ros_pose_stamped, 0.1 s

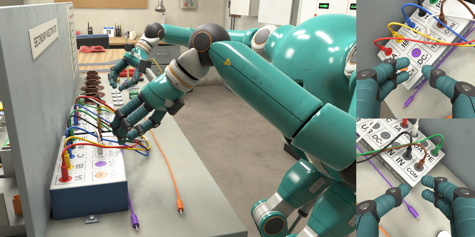R 616 -294 914, 61 33 -72, 68 -68 27, 16, tips 0 -17 145, 12 16 147, -12 16 147. L 627 218 943, 60 -27 -75, -70 -63 -34, 17, tips 0 18 146, 12 -16 147, -12 -17 147. Base. Camera 667 805 1189, -22 -91 -34, -97 23 1
right_pose: {position: {x: 0.6158, y: -0.2938, z: 0.9141}, orientation: {x: -0.837, y: -0.400, z: -0.373, w: 0.019}}
right_gripper: {position: 0.0158}
right_thumb: {thumb_x: 0.0000, thumb_y: -0.0170, thumb_z: 0.1452}
right_index: {index_x: 0.0115, index_y: 0.0157, index_z: 0.1471}
right_middle: {middle_x: -0.0115, middle_y: 0.0163, middle_z: 0.1470}
left_pose: {position: {x: 0.6269, y: 0.2180, z: 0.9435}, orientation: {x: -0.832, y: 0.430, z: -0.351, w: 0.021}}
left_gripper: {position: 0.0170}
left_thumb: {thumb_x: 0.0000, thumb_y: 0.0176, thumb_z: 0.1459}
left_index: {index_x: 0.0115, index_y: -0.0163, index_z: 0.1467}
left_middle: {middle_x: -0.0115, middle_y: -0.0168, middle_z: 0.1469}
base: {forward: 0.0000, left: 0.0000, turn_left: 0.000}

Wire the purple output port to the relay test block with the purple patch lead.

right_pose: {position: {x: 0.6128, y: -0.3073, z: 0.9036}, orientation: {x: -0.826, y: -0.496, z: -0.265, w: 0.020}}
right_gripper: {position: 0.0155}
right_index: {index_x: 0.0115, index_y: 0.0158, index_z: 0.1470}
right_middle: {middle_x: -0.0115, middle_y: 0.0159, middle_z: 0.1470}
left_pose: {position: {x: 0.6284, y: 0.2534, z: 0.9353}, orientation: {x: -0.820, y: 0.511, z: -0.258, w: 0.009}}
left_gripper: {position: 0.0172}
left_middle: {middle_x: -0.0115, middle_y: -0.0173, middle_z: 0.1468}
base: {forward: 0.0001, left: 0.0001, turn_left: 0.000}
